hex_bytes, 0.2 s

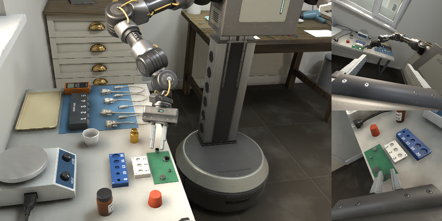R 5 610 786, -7 72 -69, -100 0 10, 21. L 536 237 1002, -97 26 2, -4 -23 97, 110. Camera 643, 3 52 85, 100 -5 0

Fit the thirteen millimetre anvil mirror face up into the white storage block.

7F37FF80A800800800CEC800800800800800800000
